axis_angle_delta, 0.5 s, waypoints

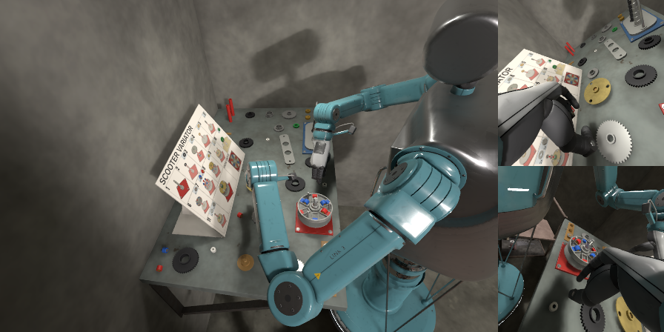R 332 43 75, -9 1 -100, -14 99 2, 10, tips 15 29 125, 15 65 126, 6 43 74. L 461 238 104, 1 0 -100, -87 50 -1, 26, tips 16 -18 107, 16 -75 107, 6 -44 74. Base. Camera 78 641 757, 51 -51 -69, -78 -62 -12

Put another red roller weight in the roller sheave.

right position: 0.0 0.0 -0.1; rotation: -0.43 0.89 -0.15 0.1; gripper: 1.0; thumb: 0.0 0.1 0.0; index: 0.0 -0.1 0.0; middle: 0.0 0.0 0.0
left position: 0.0 0.0 -0.1; rotation: -0.03 1.00 0.00 0.1; gripper: 4.5; thumb: 0.2 1.6 1.5; index: -0.2 -2.0 1.6; middle: 0.0 0.0 0.0
base: 0.0 0.0 0.0
